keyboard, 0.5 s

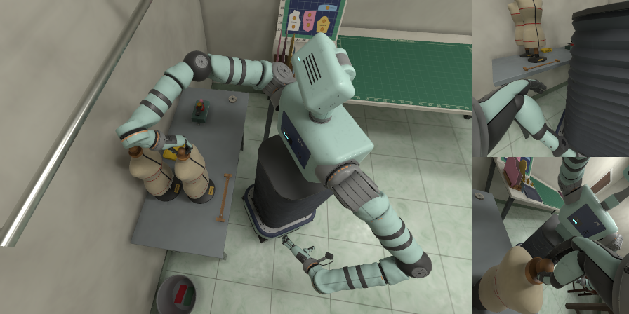R -213 703 391, 0 100 0, 95 0 30, 21, tips 14 22 104, 19 57 105, 3 54 105. L 251 1060 126, 25 75 62, 93 0 -37, 81, tips 12 24 95, 18 -102 96, 3 -102 98. Base. Camera 1134, -2 89 46, 100 2 0

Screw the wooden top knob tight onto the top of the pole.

R> e56 x15 thumb 0 -1 0 middle 1 1 0
